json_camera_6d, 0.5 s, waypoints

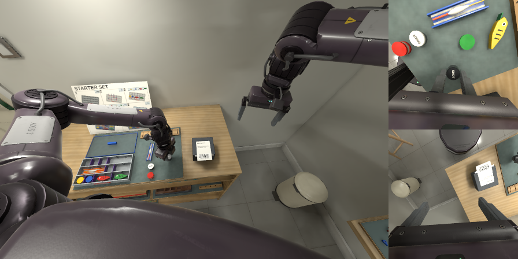R 228 -37 486, 0 60 80, -97 -19 14, 110. L -138 143 715, 0 60 80, 40 -73 55, 30. Base. Camera 1553, 0 -60 -80
{"right": {"position": [0.228, -0.037, 0.486], "rotation": [-0.233, 0.775, -0.588, -0.972, -0.185, 0.141], "gripper": 0.110}, "left": {"position": [-0.138, 0.143, 0.715], "rotation": [-0.917, -0.317, 0.240, 0.398, -0.733, 0.552], "gripper": 0.030}, "base": [0.000, 0.000, 0.000]}

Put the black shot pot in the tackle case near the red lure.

{"right": {"position": [0.227, -0.037, 0.486], "rotation": [-0.233, 0.775, -0.587, -0.972, -0.186, 0.141], "gripper": 0.110}, "left": {"position": [-0.193, 0.133, 0.683], "rotation": [-0.919, -0.315, 0.238, 0.395, -0.730, 0.557], "gripper": 0.028}, "base": [0.000, 0.000, 0.001]}
